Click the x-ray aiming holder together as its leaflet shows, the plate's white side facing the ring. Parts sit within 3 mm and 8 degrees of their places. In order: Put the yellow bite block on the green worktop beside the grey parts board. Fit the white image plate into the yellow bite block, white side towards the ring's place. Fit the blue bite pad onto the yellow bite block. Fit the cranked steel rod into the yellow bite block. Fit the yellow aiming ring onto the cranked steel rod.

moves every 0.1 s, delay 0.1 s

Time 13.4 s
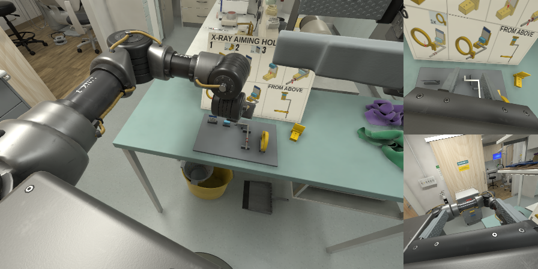C550 R523519294412507546546500589110e642540259 L540617373534568565591494458049e463554355

L446502508497489504500e485458496
L460510507498492503500e490475497
L477516505499495502500e499489498
L490515502499497501500e504497499
L498510501e505497499
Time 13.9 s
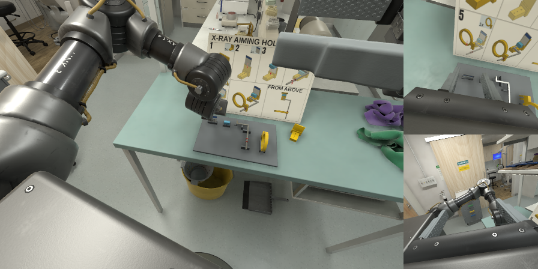C550 R523519294412507546546500589110e642540260 L514620377517572567597499476049e457537354

hold
L500502499
hold
L499500500
hold
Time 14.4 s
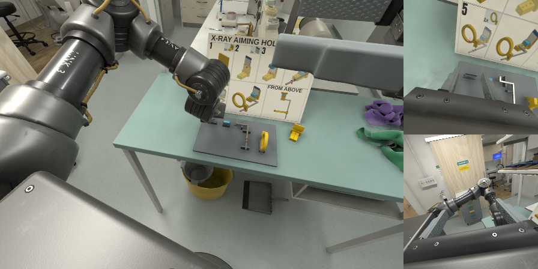C550 R523519294412507546546500589110e642540260 L513623377516572567597499477049e459537353

hold
hold
L501504501
L503508502
L504513503
L504515503
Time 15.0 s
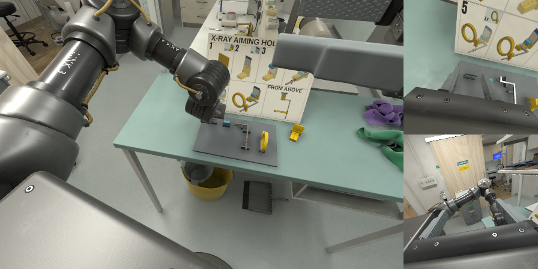C550 R523519294412507546546500589110e642540260 L513624377516572567597500477049e459538354

L502514501
L500511500
L500507500
L500505500
hold
